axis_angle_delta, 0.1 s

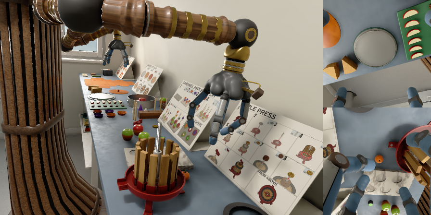R 703 -553 237, -8 0 -100, -92 39 8, 79, tips 0 -18 175, 78 0 183, 0 81 182, -35 0 183. L 217 603 285, 0 -1 -100, 71 -71 1, 195, tips 0 110 179, 110 0 179, 0 -110 179, -110 0 179. Base. Camera 486 -1194 479, 6 96 -28, 100 -4 9

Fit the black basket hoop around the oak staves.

right position: 0.0 -0.3 -0.2; rotation: 0.98 -0.08 -0.20 0.3; gripper: 9.9; thumb: 0.0 -1.6 0.6; index: 0.9 0.0 -0.2; middle: 0.0 0.9 -0.2; ring: -0.9 0.0 0.1
left position: 0.0 -0.3 0.2; rotation: 1.00 0.00 -0.02 0.2
base: -0.8 -4.5 0.7
